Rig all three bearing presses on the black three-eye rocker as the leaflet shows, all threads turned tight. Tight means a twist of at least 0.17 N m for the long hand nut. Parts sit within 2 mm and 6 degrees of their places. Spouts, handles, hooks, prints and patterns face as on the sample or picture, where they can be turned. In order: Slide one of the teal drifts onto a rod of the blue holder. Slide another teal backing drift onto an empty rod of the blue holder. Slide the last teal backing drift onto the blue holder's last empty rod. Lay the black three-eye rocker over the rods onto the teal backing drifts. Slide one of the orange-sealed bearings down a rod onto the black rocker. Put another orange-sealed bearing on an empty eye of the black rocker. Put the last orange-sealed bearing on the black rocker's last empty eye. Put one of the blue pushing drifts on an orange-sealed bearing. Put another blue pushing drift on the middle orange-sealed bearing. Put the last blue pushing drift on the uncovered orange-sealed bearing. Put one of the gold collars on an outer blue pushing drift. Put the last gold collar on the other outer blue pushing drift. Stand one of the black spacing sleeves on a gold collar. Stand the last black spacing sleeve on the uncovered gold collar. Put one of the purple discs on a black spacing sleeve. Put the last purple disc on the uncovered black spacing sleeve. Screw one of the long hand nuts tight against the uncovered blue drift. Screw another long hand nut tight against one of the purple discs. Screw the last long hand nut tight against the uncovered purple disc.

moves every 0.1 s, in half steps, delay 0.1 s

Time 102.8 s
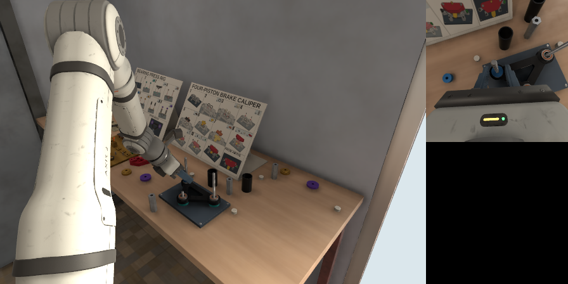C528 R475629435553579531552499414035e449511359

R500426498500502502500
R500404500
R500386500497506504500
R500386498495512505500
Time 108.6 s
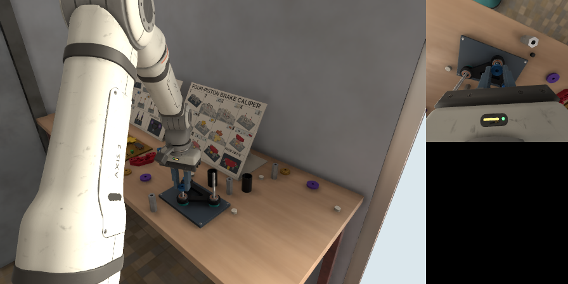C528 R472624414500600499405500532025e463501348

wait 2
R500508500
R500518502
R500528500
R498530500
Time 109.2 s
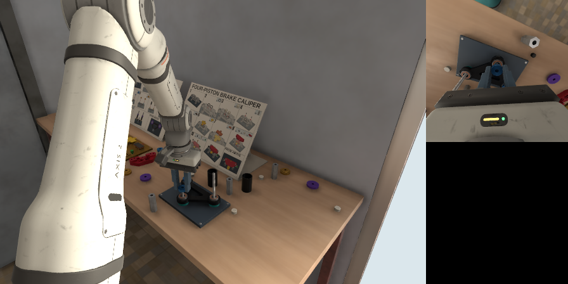C528 R472625414500600499405500532025e463502349

R500526500
R500518500
hold
R500502500
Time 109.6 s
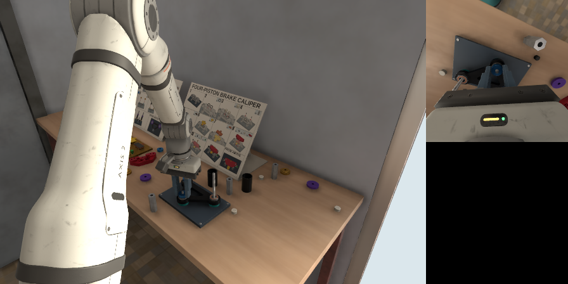C528 R472631414500600499405500532025e463504352

hold
hold
R500502500500500500511
hold
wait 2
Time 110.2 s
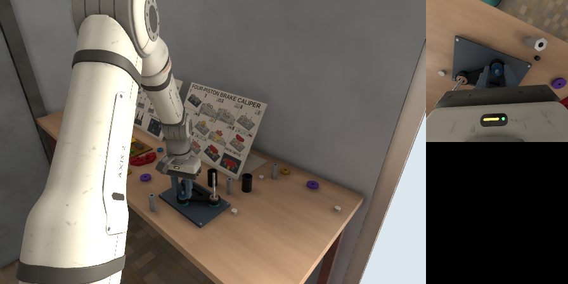C528 R472631414500600499405500532031e464504352

R500488502500502500500
R497470504498504500500
R491456515495520503500
R478454533489546506500
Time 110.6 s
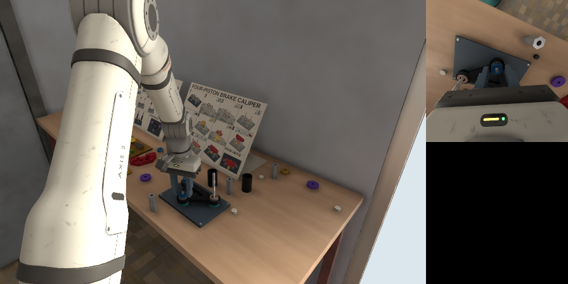C528 R472629414500600499406501533036e463503351

R468464556484570510500
R461476575484580513500
R457484590485582516504
R452488604487582518500
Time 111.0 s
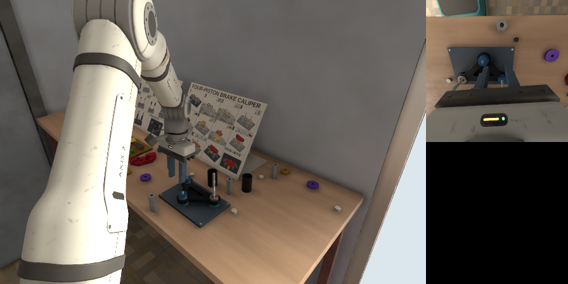C528 R466621424492599491428500569036e462507356

R449494613490580521500
R452500618494580521500
R454506620498580522500
R455510622500580524500
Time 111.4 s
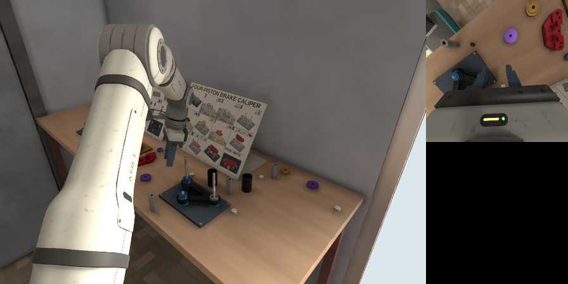C528 R456620447474596493477501597040e463521368

R457514621504582523500
R462516617508584524500
R463520613511584522500
R467524612515584521500
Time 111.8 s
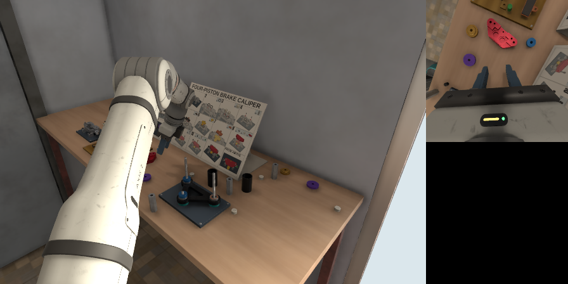C528 R447622471461591513534501594040e462535377

R470528607517582517500
R474530595518576513500
R479530576515560509500
R487532551511540506500
